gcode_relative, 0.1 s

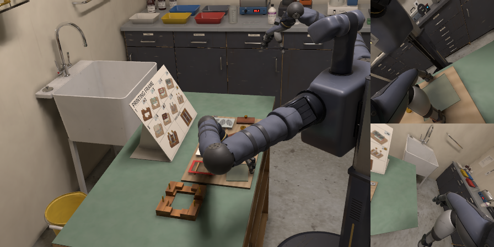R 537 -246 293, 0 0 -100, 100 0 0, 96, tips 15 -12 123, 21 106 124, 4 106 125, -13 107 122, -28 104 102. L 262 309 24, -1 -1 -100, 75 66 -1, 93, tips 15 7 124, 24 -100 125, 6 -101 125, -10 -40 66, -21 -39 60. Base. Camera -607 1228 966, 68 -54 -50, -65 -75 -8

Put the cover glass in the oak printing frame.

T2 G91 G1 X-0.2 Y-0.4 Z-0.4
